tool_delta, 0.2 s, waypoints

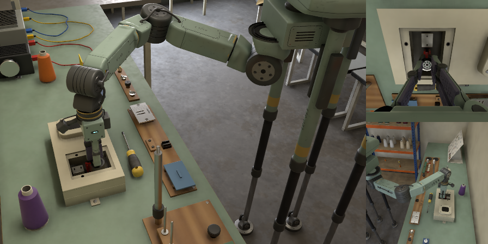R -213 752 800, 0 100 0, -38 0 93, 19. Base. Camera 1626, 2 61 79, 100 -4 0

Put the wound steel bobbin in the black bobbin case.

R499500501500500500494 B500500500
